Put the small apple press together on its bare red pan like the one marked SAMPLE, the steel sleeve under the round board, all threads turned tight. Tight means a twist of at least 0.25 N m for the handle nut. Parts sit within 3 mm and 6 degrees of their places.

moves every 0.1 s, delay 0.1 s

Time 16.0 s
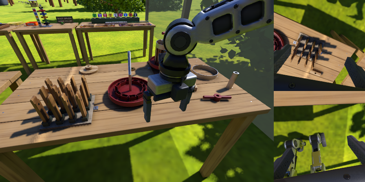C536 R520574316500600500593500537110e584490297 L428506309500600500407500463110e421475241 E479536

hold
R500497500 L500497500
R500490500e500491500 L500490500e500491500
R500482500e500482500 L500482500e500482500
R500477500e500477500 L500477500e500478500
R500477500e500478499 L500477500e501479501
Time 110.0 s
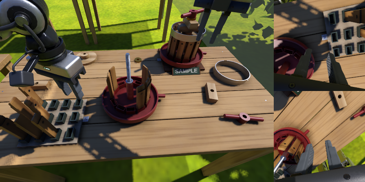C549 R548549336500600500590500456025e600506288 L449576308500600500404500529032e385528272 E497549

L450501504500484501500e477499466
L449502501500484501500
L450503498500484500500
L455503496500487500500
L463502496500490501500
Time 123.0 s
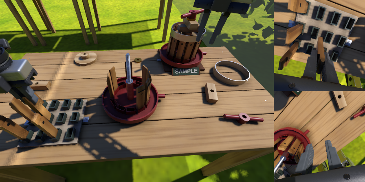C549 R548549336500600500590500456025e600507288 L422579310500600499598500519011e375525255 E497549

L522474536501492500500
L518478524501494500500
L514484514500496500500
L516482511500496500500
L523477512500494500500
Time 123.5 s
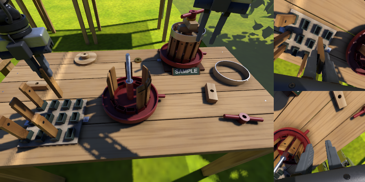C549 R548549336500600500590500456025e600507289 L433566324500600500595500531011e384520269 E497549

L534472509500492500500e522481522
L542470505500491500500
L547474498500491500500
L550479494500491500500
L552485494500491500500
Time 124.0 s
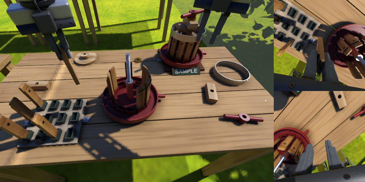C549 R548549336500600500590500456025e600507289 L454554324500600500589500545011e397511281 E497549

L552490495500491500500
L548495497500493500500
L540498499500494499500
L523500500
L507501500
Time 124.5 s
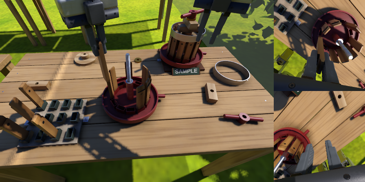C549 R548549336500600500590500456025e600507288 L476551323500600500583500556011e413506290 E497549

L500501500500500500500
hold
L500502500
L499513500500499501500
L499527500
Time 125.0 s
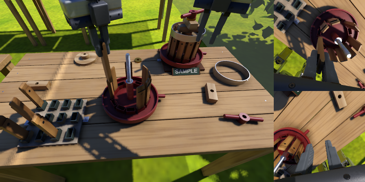C549 R548549336500600500590500456025e600507289 L476553323500600500583501556011e413507290 E497549

L499539501500499500500e496514503
L500545501
L500546500
L500543499
L500533499
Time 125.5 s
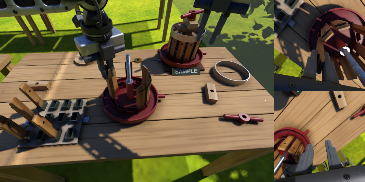C549 R548549336500600500590500456025e600507288 L476578323499600499582501557011e411517292 E497549

L500522500
R500500500 L500515500
L500513500
L500513500
L500512500
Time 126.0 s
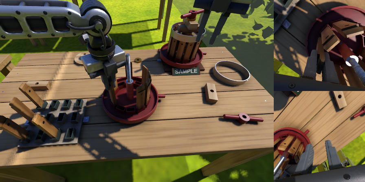C549 R548549336500600500590500456025e600507288 L476586323500600500582501557011e412522293 E497549

L500507500
hold
hold
L500500500500500500514
hold
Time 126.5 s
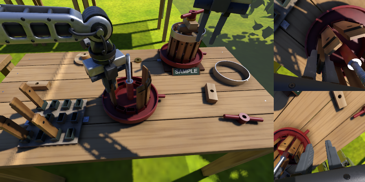C549 R548549336500600500590500456025e600507289 L476588323499600500582501557025e412523293 E497549

hold
hold
L500491500
L501476500
L501468500
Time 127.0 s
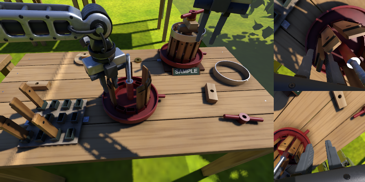C549 R548549336500600500590500456025e600507289 L476581323500600500582500557025e412521293 E497549

L500470500500502500500
L496477498500504500500
L490483494500506500500
L480490487500508500500
L466496479500511500500
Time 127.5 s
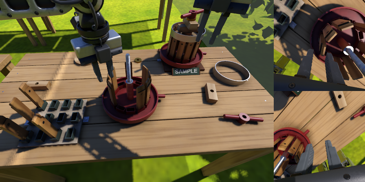C549 R548549336500600500590500456025e600507288 L472572320500600500587500550025e407516289 E497549

L457499474500513500507
L455500472500514500500e458502466
L463501476499511500500
L475501484499508500500
L479501487499507500500
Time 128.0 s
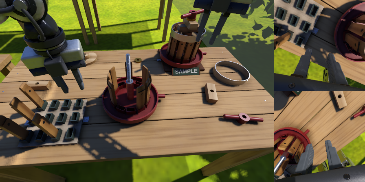C549 R548549336500600500590500456025e600507289 L451572307500600500596500529032e388518274 E497549

L476502485500507501500
L468505480500509500500
L461510476500512500500
L460513475500512500500
L465514478499510500500
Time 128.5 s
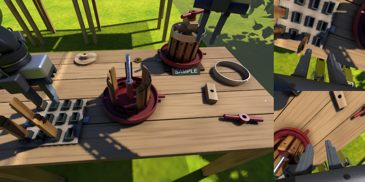C549 R548549336500600500590500456025e600507289 L435575297500600501599500512032e376523255 E497549

L476511485499506500500
L489506493
hold
hold
hold
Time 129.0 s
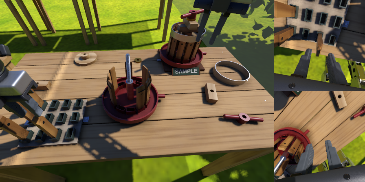C549 R548549336500600500590500456025e600507289 L428578292500600500600500507032e372526247 E497549

hold
L500512500
L500525500
L500530499500499500500
L500527500
L500518500
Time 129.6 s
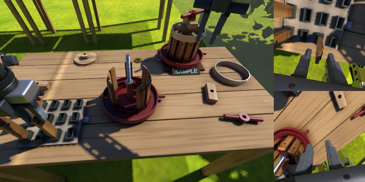C549 R548549336500600500590500456025e600507288 L428588292500600500600500507032e372529247 E497549

L500508500
hold
hold
L500500500500500500468
hold
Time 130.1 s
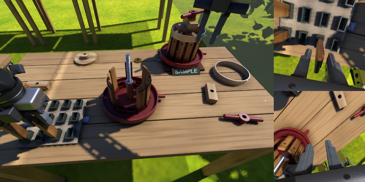C549 R548549336500600500590500456025e600507289 L428592292500600500600500508015e372530247 E497549

hold
hold
L500498500
L500488501
L501479505500499500500e501489502
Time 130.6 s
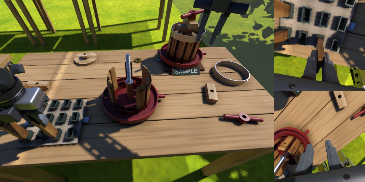C549 R548549336500600500590500456025e600507289 L428588293500600500600500508011e372529247 E497549

L505479520500495500500e506487517
L509482537501490501500e512491532
L512484546500487500500e517492539
L514484548500486500500e521490540
L516480547501486500500e524488538
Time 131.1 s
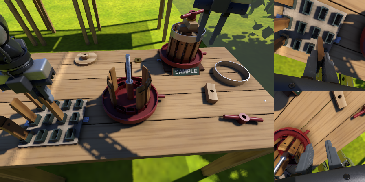C549 R548549336500600500590500456025e600507289 L434579314500600499596500528011e379524263 E497549

L519476545501486500500e526486535
L522471541501485500500
L525468537500485500500
L528466532500486500500
L532466527501486500500
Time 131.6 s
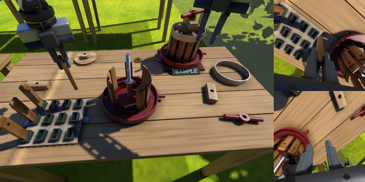C549 R548549336500600500590500456025e600507288 L445564332500600499586500550011e396515281 E497549

L536468522501485500500
L539472517500486500500
L533479511500490500500
L525486506501493500500
L522489504501493500500
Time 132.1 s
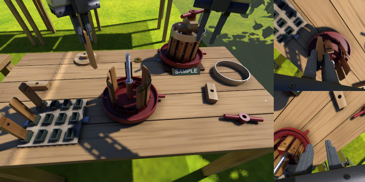C549 R548549336500600500590500456025e600507289 L464550341500600500572500569011e413508290 E497549

L527489505500491500500
L539491507500489500500
L548494510500487500500
L552501513500485500500
L551507514500486500500
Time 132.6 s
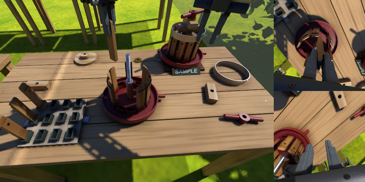C549 R548549336500600500590500456025e600507289 L484547345500600499557501582011e434505296 E497549

L545511513501488500500
L536511511501490499500
L521507507501494499500
hold
hold
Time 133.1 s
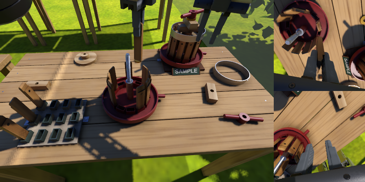C549 R548549336500600500590500456025e600507289 L500551350500600500544500590011e452508297 E497549

L499500500500500500500
hold
L500502500
L499514500
L499528500
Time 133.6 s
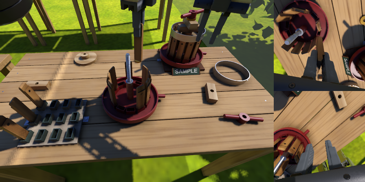C549 R548549336500600500590500456025e600507289 L500553350500600500544500590011e451509298 E497549

L500539500
L500545500
L500546500
L500543500
L500533500
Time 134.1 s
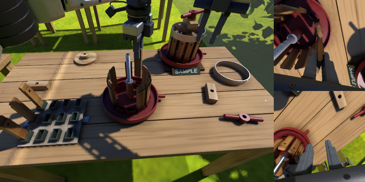C549 R548549336500600500590500456025e600507288 L500576350500600500544500590011e447520300 E497549

L500522500
L500515500
L499513500
L500512500
L500512500
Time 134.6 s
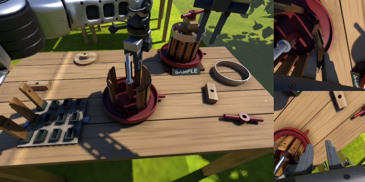C549 R548549336500600500590500456025e600507289 L500586350500600500544500590011e447525301 E497549

L500508500
hold
hold
L500500500500500500514
hold
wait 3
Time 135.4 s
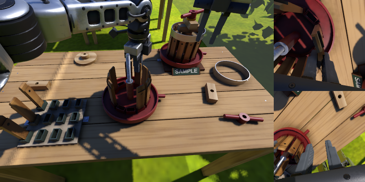C549 R548549336500600500590500456025e600507289 L500588350500600500544500590025e447526301 E497549

hold
L500491500
L500476500
L500467500
L500470500500502500500
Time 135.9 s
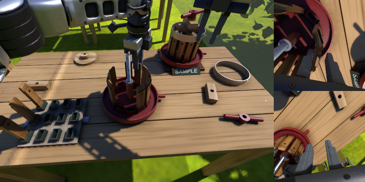C549 R548549336500600500590500456025e600507289 L500579350500600500544500590025e447521301 E497549

L496477498500504500500
L490484495500507500500
L477490490499509500500
L462496484499512500500
L452500480500514500507e444492491
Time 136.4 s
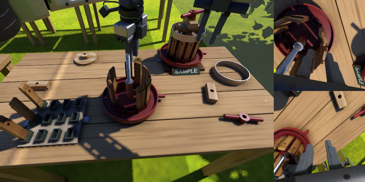C549 R548549336500600500590500456025e600507289 L490571346500600500556500583025e435517299 E497549

L449500478500515500500
L450500478500516500500
L450501478499516500500
L449500478499515501500
L450500479500515501500
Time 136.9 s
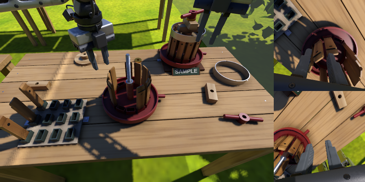C549 R548549336500600500590500456025e600507288 L463572334500600500577500563032e406516289 E497549

L457500482500513500500
L468500486499509500500
L475500489499507500500
L475501489500508500500
L468501486500510501500
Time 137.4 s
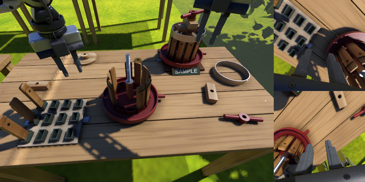C549 R548549336500600500590500456025e600507288 L445572326501600500588499547032e391518277 E497549

L458502482500513501500
L452505480500515500500
L450507478499515500500
L450508478499515500500
L450509479500515500500
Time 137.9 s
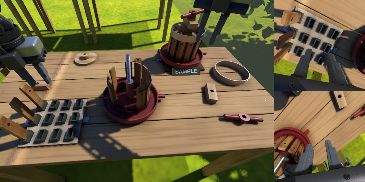C549 R548549336500600500590500456025e600507289 L417575314501600500598499520032e376523257 E497549

L454510480500513500500
L459509482500510501500
L472507488500507501500
L487503495
hold
